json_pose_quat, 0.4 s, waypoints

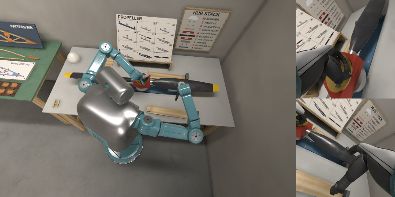R 451 -289 294, 0 0 -100, 97 26 0, 96, tips 15 -22 118, 21 115 118, 4 117 120. L 454 18 169, 0 0 -100, -100 6 0, 1, tips 17 -35 106, 19 -57 108, 7 -44 66. Base. Camera -155 -367 1199, 42 23 -88, 55 -84 4
{"right": {"position": [0.451, -0.289, 0.294], "rotation": [0.001, -0.608, -0.794, -0.002], "gripper": 0.096, "thumb": [0.015, -0.022, 0.118], "index": [0.021, 0.115, 0.118], "middle": [0.004, 0.117, 0.120]}, "left": {"position": [0.454, 0.018, 0.169], "rotation": [0.001, 0.686, -0.728, -0.002], "gripper": 0.001, "thumb": [0.017, -0.035, 0.106], "index": [0.019, -0.057, 0.108], "middle": [0.007, -0.044, 0.066]}, "base": [0.000, 0.000, 0.000]}

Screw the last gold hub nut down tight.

{"right": {"position": [0.451, -0.289, 0.293], "rotation": [0.000, -0.608, -0.794, -0.001], "thumb": [0.015, -0.023, 0.118]}, "left": {"position": [0.455, 0.015, 0.169], "rotation": [-0.001, 0.342, -0.940, -0.006], "gripper": 0.000, "thumb": [0.019, -0.044, 0.102], "index": [0.020, -0.049, 0.103], "middle": [0.007, -0.044, 0.063]}}
